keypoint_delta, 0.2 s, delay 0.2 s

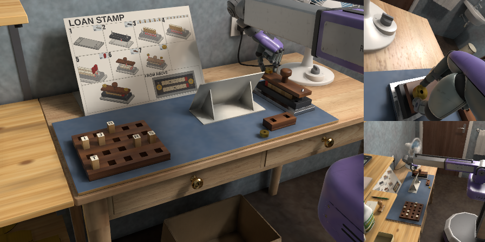R 295 470 1172, 0 100 1, 95 0 -31, 4, tips 14 30 122, 16 65 123, 7 33 70, -8 28 65, -17 31 56. Base. Camera 566, 1 50 87, 100 -1 0

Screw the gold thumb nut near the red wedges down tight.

R500500501503500495495500500t501503499i500497499m500500500r500500498l500500501 B500500500
